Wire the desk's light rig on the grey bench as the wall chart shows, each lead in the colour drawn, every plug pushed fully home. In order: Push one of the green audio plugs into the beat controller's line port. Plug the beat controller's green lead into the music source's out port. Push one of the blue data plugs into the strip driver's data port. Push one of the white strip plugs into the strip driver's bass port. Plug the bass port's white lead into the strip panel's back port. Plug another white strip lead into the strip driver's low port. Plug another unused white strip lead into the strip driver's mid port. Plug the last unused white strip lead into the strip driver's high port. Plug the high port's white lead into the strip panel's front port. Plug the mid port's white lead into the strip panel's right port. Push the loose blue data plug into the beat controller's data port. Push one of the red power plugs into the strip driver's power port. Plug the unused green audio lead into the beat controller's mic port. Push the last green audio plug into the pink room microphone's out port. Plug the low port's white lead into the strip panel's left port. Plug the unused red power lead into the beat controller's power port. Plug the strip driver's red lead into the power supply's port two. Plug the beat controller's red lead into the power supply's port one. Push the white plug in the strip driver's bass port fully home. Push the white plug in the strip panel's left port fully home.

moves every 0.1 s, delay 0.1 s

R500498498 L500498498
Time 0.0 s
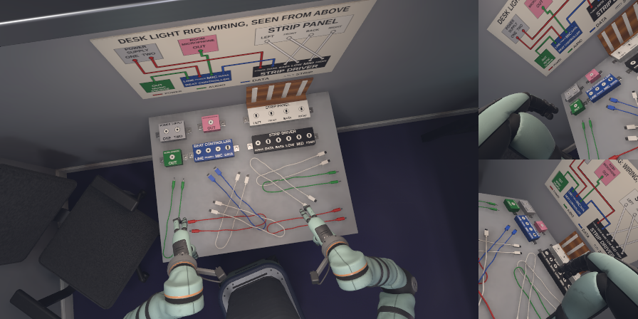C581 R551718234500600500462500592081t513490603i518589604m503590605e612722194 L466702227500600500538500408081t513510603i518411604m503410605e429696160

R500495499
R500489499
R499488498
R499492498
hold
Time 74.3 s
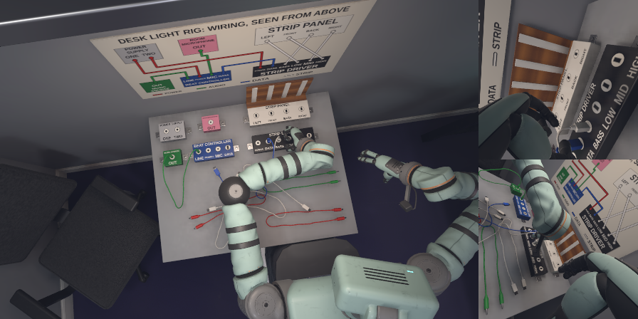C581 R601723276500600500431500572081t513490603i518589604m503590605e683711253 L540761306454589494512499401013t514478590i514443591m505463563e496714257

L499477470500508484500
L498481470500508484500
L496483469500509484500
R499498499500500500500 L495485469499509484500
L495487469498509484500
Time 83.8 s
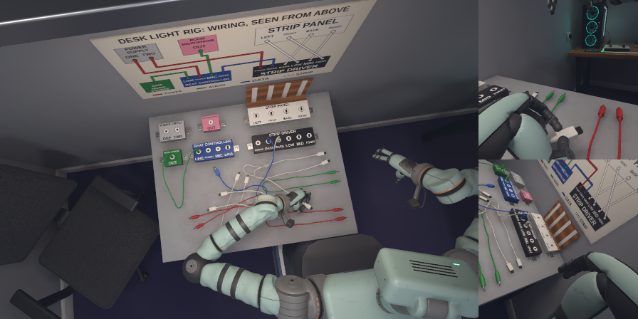C581 R612732278500600500443500582081t513490603i518589604m503590605e698710265 L559770252553577465446500416004t515473590i515452592m505462553e466744200

R464527490500509500500 L496454524506494510500e501468528
R465529490501508501500 L496457529506494511500
R467530491501508501500e457512517 L495461533507494511500
R469531491500509501500e456514513 L494464536507494511500
R471533492500509501500e458517509 L494467539506493512500
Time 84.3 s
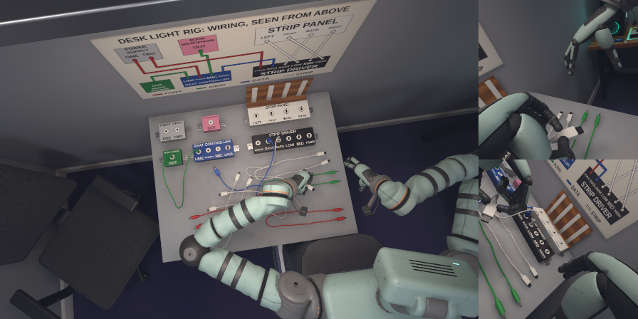C581 R593748274500600500458500591081t513490603i518589604m503590605e675712277 L556748268539590480456500410004t515473591i516452592m505462553e467726215

R475534493500508500500e464520506 L494470541506493513500
R484529494500505500500 L494473542506493513500
R492521496500502501500 L494476544506493513500
R498510498500501501500 L494479545505493514500
R501502498 L494482546505493514500
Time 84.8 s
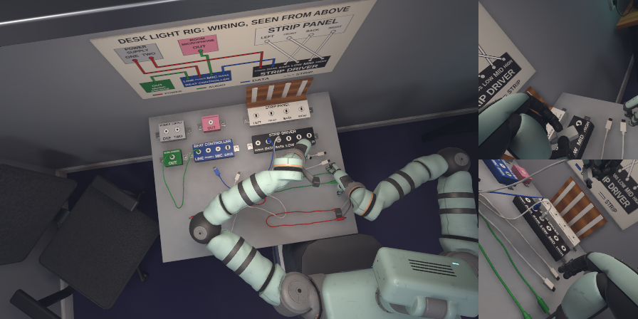C581 R583764271500600500468500595081t513490603i518589604m503590605e658720280 L551734292518598493468499405004t515473591i516452592m505462553e476715232

L493486547505493515500
L492490548505492516500
L493494547505492517500
L494498546505492517500
L495502543504492517500
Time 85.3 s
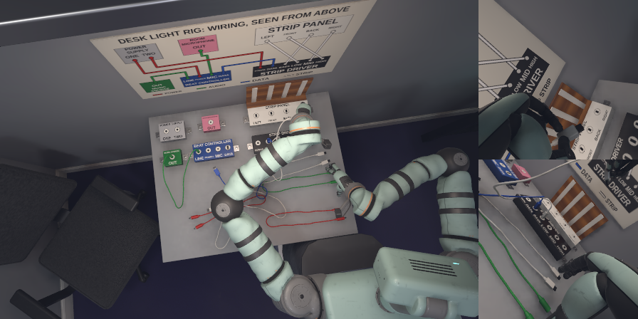C581 R583764271500600500468500595081t513490603i518589604m503590605e658721280 L546728319489599501482499402004t515474591i516452592m505462553e492707247

L495508540503492517500
L495514535503493517500
L496520530503493517500
L497527524502493517500
R500499499 L499535518502493517500
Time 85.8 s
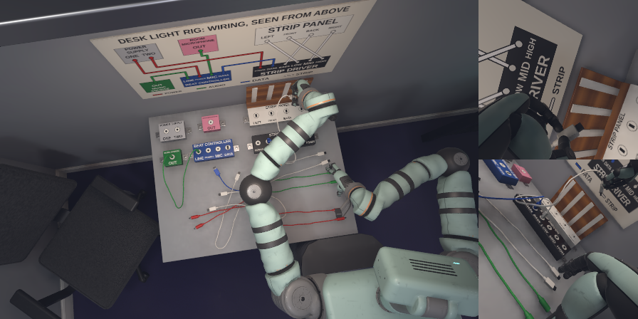C581 R583764271500600500468500595081t513490603i518589604m503590605e658721280 L542734339459591500497499400004t515474591i516453592m505462553e511706258

L501543509501493517500
L502549502500492517500
L503552497499493517500
L503551493499494516500
L503542492499496511500
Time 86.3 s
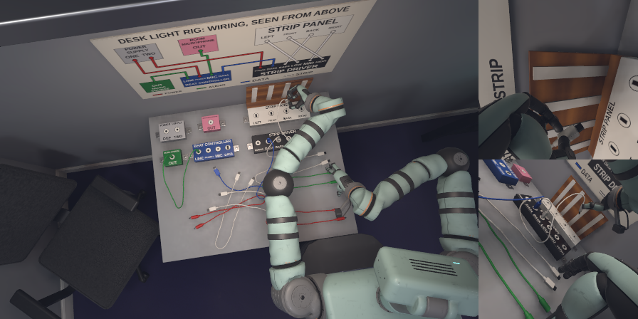C581 R583764271500600500468500595081t513490603i518589604m503590605e658721280 L542758343434574492512500401004t515474591i516453592m505462553e528717263

L502529493499498505500
L500515495
Lt501486493i502512492
L500500498t500490495i501508495
Lt500492496i501506496
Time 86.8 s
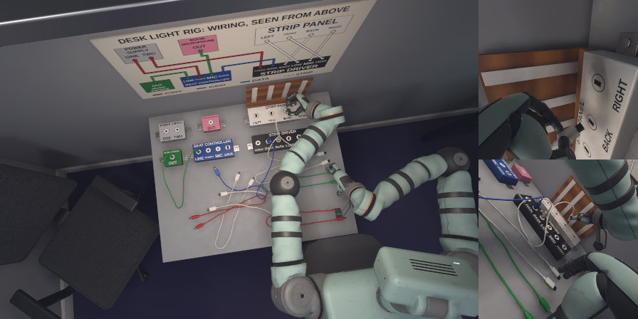C581 R583764271500600500468500595081t513490603i518589604m503590605e658721280 L542769341429569489515500401004t515474591i516453592m505462553e534725263

hold
hold
hold
L499498497
hold
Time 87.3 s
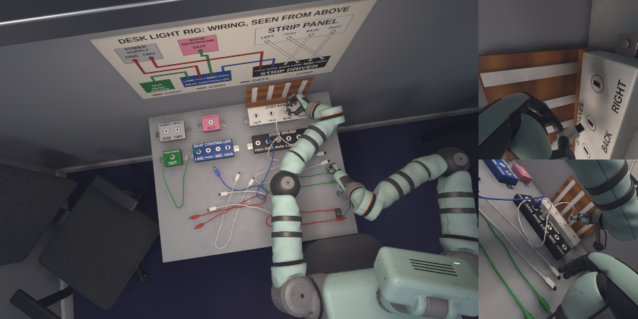C581 R583764271500600500468500595081t513490603i518589604m503590605e658721280 L542769341429569489515500401004t515474591i516452592m505462553e534725263

L499498497
hold
L500498498
hold
L501499498500500503500
L502502499500499508500
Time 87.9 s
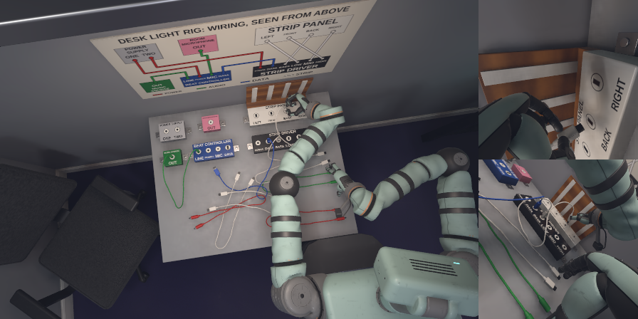C581 R583764271500600500468500595081t513490603i518589604m503590605e658721280 L542769341429569489515500401004t515474591i516452592m505462553e534725263

L504504501500499512500
L505504501501499514500t501491496i501508496
L504502499501500511500t501490495i501509495
L501501498t501488494i501510493
L499503497t501490495i501509494
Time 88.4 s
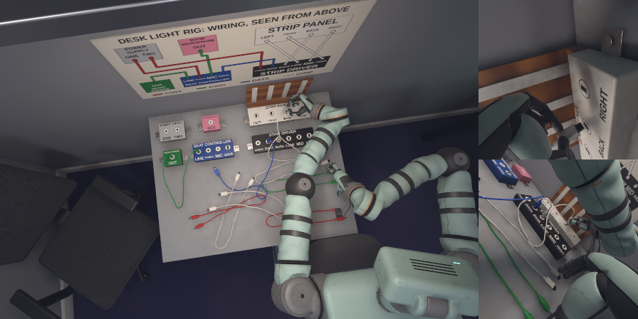C581 R583764271500600500468500595081t513490603i518589604m503590605e658721280 L544771342417554488516503401004t515473591i516452593m505462553e547729261

L499504497t501492497i502507496
L499502497
Lt501491496
Lt501490495i501510494
Lt502489494i501511493
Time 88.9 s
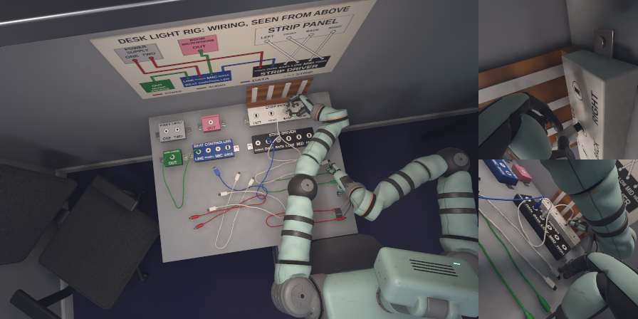C581 R583764271500600500468500595081t513490603i518589604m503590605e658721280 L544773342416553488516503401004t515473591i516452593m505462553e548730261

Lt502490495i502510494
Lt502491496i502508495
Lt501490495i500510494
Lt502489494i500511493
Lt502490495i502509495
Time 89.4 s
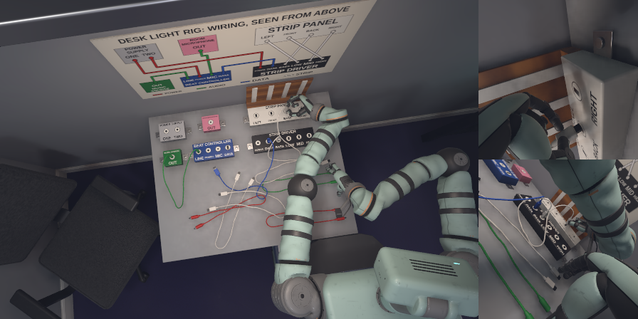C581 R583764271500600500468500595081t513490603i518589604m503590605e658721280 L544773342416554488516503401004t515474591i515452592m505462553e548730261

Lt501492496i501507496
hold
L500493498i501507496
L500487498
L500489497
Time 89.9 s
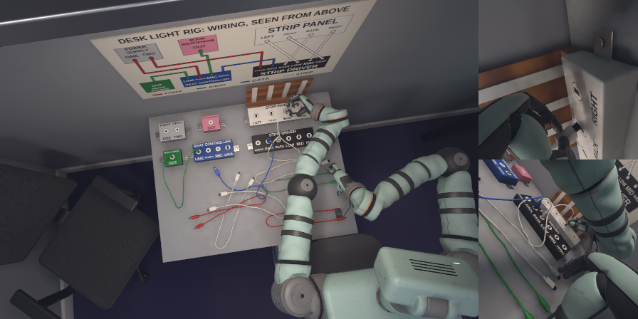C581 R583764271500600500468500595081t513490603i518589604m503590605e658721280 L544772342416554488516503401004t515474591i515452592m505462553e548730261

L499494497
hold
hold
hold
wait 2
L499498496
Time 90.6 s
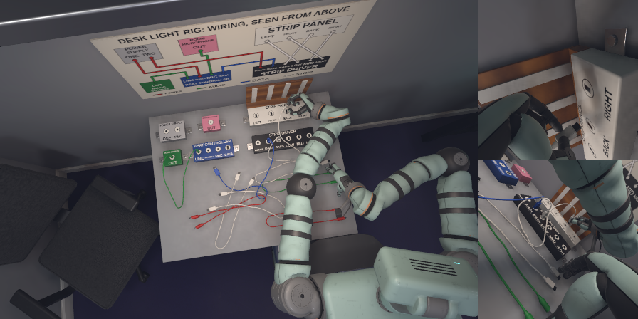C581 R583764271500600500468500595081t513490603i518589604m503590605e658721280 L544770342416554488516503401004t515474591i515452592m505462553e547729261

hold
hold
hold
L500502497495501505500
L499506497491502508500
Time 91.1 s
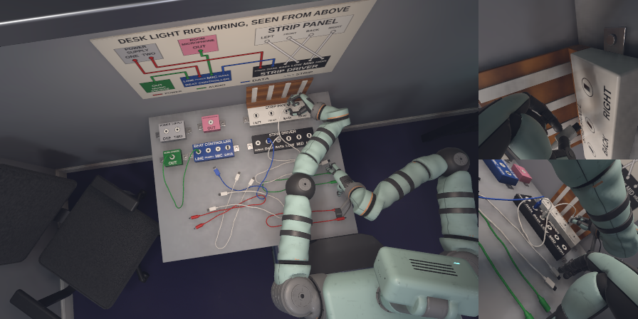C581 R583764271500600500468500595081t513490603i518589604m503590605e658721280 L544770342416553488516502401004t515474591i515452592m505462553e546729262

L500505497494502506500t501491496i502508496
L500502497t501490495i502509495
L499502496t501491495i501508495
L498502495t500492496i500507496
L499501496t501492496
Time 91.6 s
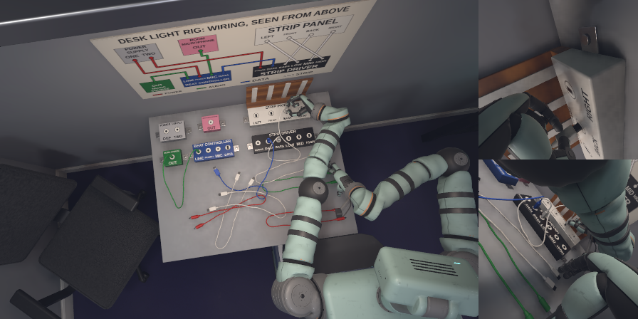C581 R583764271500600500468500595081t513490603i518589604m503590605e658721280 L544773342412545486514496401004t515474591i515452592m505462553e557732259

Lt501491496i502508496
Lt502490495i502509495
Lt501488494i502511494
Lt502487493i502512493
L498499496500500499500t503483491i503515490
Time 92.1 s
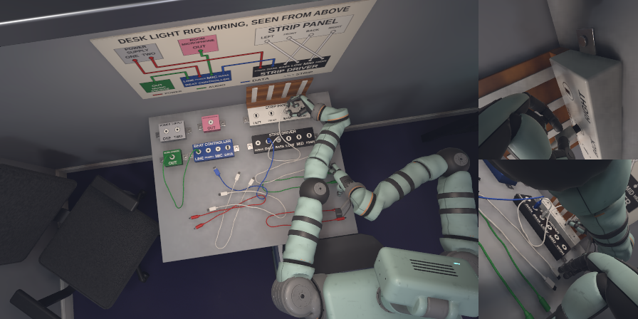C581 R583764271500600500468500595081t513490603i518589604m503590605e658721280 L544773342412545486514496401004t514473591i515452593m505462553e558732259

L498499497501500492500t503481489i504517488
L498499497502500484500t503480488i504518487
L498499497502500481500
L498499497502499481500e468490504
L498499497502499481500
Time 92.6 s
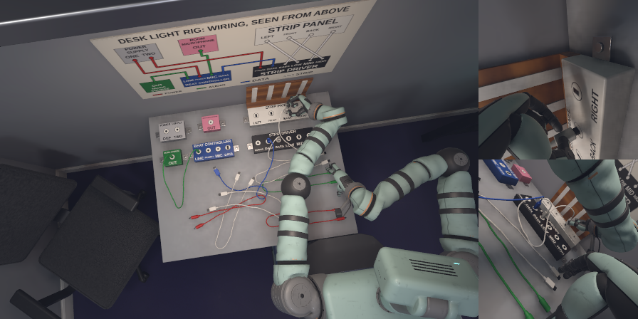C581 R583764271500600500468500595081t513490603i518589604m503590605e658721280 L544774342424564488512496401004t515473591i515451593m505462553e543729262

L499499497503500481500
L499499497503500481500
L499499497502500482500
L499499498501500489500
L499500498500500496500
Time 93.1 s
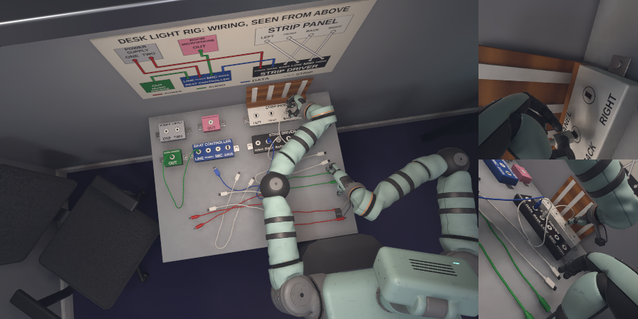C581 R583764271500600500468500595081t513490603i518589604m503590605e658721280 L545774342449586491511497401004t515473591i515451593m505462553e527726262

hold
hold
L500501499500500502500t503478485i505521484
L501502499500500504500t504473480i506525479
L501503498500500505500t504472479i506525478
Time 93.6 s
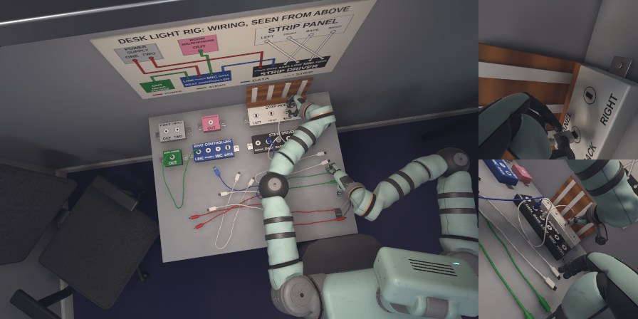C581 R583764271500600500468500595081t513490603i518589604m503590605e658721280 L545774342449585491511497401004t515473591i515451593m505462553e526726262

L501504498500500506500t505472478i507526477
L501505499500500506500
L501505499500500505500
L500505498499500503500
L498505499
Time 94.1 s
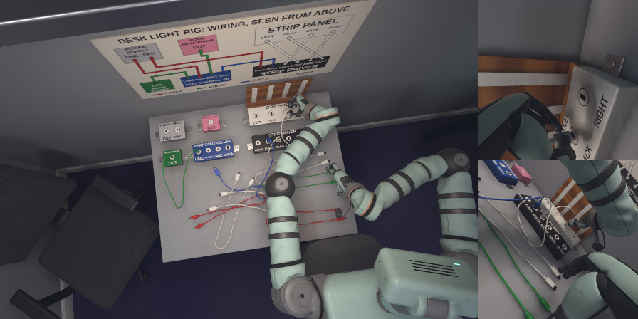C581 R583764271500600500468500595081t513490603i518589604m503590605e658721280 L546775342441580491512498401003t517473591i515451593m505462553e530727262

L498505499
L497506498
L497507498
L497508499
hold
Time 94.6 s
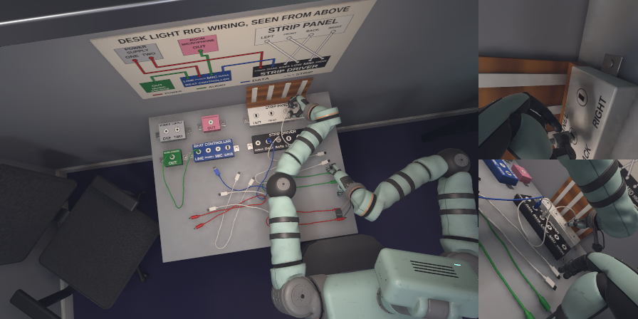C581 R583764271500600500468500595081t513490603i518589604m503590605e658722280 L546775341440580491512498401004t517473591i515451592m505462553e531727262

L497508498
L497509498
hold
L496510498
L497504499t502478484i505520484
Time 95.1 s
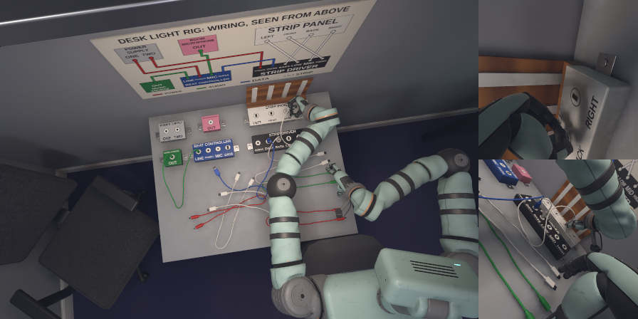C581 R583764271500600500468500595081t513490603i518589604m503590605e658722280 L545778341441580491512497401000t517465588i517459588m505462553e532728262

hold
Lt502477483i505520483
Lt503476480i506521480
Lt502477482i505520482
Lt502478483i505519483
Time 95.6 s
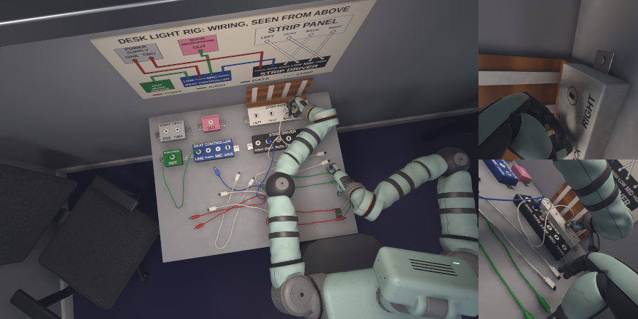C581 R583764271500600500468500595081t513490603i518589604m503590605e658721280 L545779341441580491512497401000t517465589i516459590m505462553e531729262

Lt501482486i504516486m500500499
Lt500486490i503513490m500499498
Lt500489491i503510492
Lt500491493i502507494m500499498
L501496498t499494494i501505495
L505487497502500500500t499500497i501499498m500501501
L510477494503500500500t498510501i499488502m500503506
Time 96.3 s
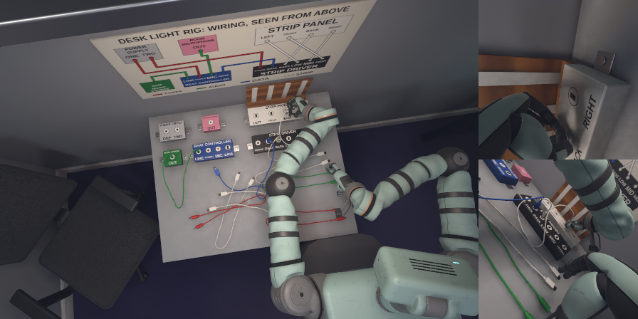C581 R583764271500600500468500595081t513490603i518589604m503590605e658721280 L545778341441580491512498401000t517466589i517458589m505461550e531729262

L514466486502500499500t498517502i498481503m500502508
L515458478501500497500t498516503i498483503m500501510
L512458470501500495500t499509501i498491501m500500507e480482499
L508461464500499493500t499502500
L505464460500499492500i499501500
